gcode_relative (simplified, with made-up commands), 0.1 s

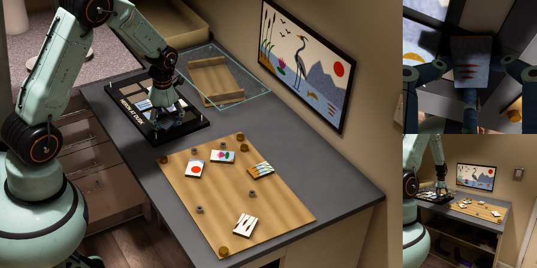R 383 164 37, -1 0 -100, 5 -100 0, 46, tips 0 -31 147, 29 18 147, -24 14 145. Base. Camera -23 -1192 1171, 28 71 -64, 93 -37 0

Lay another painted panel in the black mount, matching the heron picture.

G91 G1 X-0.9 Y0.3 Z4.1 A0.0 B0.0 C-1.0 S31.1
